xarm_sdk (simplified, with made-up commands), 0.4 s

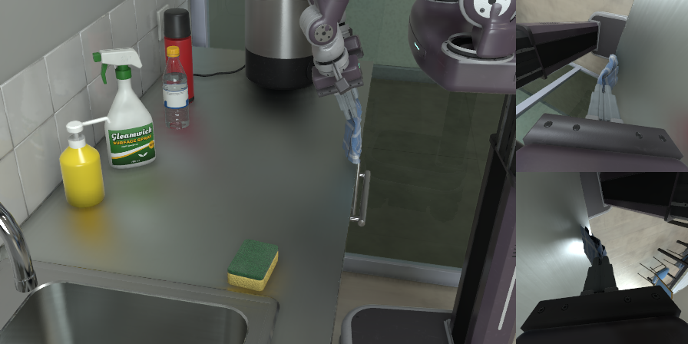R 271 23 148, -34 28 -90, -93 5 37, 4. L 277 99 141, -35 -24 -90, 93 -5 -35, 3. Camera 373 1332 709, 7 -86 -51, -100 -9 1
right.set_servo_cartesian([270.5, 22.7, 148.0, 157.8, 13.9, -98.5])
right.set_gripper_position(32)
left.set_servo_cartesian([276.8, 99.1, 141.3, -158.7, 14.0, 92.4])
left.set_gripper_position(31)

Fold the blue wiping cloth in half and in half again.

right.set_servo_cartesian([371.9, 15.5, 151.1, 170.8, 14.5, -94.4])
right.set_gripper_position(52)
left.set_servo_cartesian([377.5, 91.8, 146.1, -171.2, 14.9, 90.4])
left.set_gripper_position(49)
